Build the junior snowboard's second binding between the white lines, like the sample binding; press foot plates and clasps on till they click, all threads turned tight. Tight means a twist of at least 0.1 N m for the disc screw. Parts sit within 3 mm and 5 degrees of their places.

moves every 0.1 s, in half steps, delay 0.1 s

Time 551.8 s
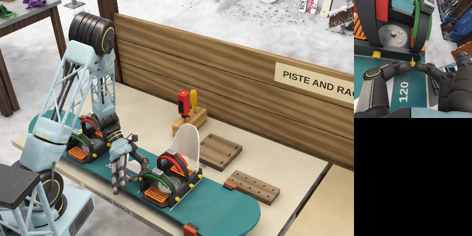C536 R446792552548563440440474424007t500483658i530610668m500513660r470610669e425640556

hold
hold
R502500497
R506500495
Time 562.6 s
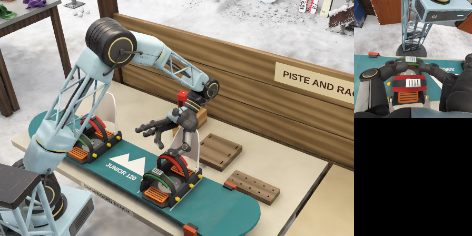C536 R474752544440564452430487570022t500477658i530625657m500522660r470625657e446634523

R531504460500572500500
R531504460500570500500
R531506460500570500500
R528508461500570500500
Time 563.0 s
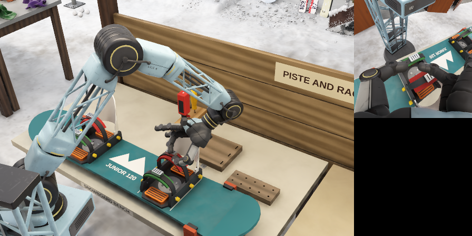C536 R480753538425564482467488594022t500477658i530625657m500522660r470625657e452635513

R526512460500570500500
R524528463501568498500
R523548467501562498500
R519576469501556498500
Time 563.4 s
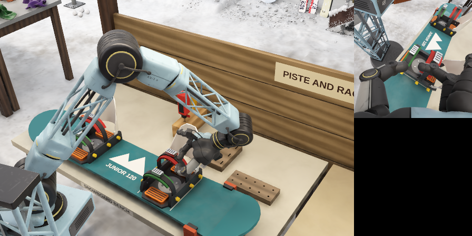C536 R486756530427564524521488597022t500477658i530625657m500522660r470625657e454633501

R515596474500550500500
R513606477500542500500
R511606483501536498500
R506592489500526497500
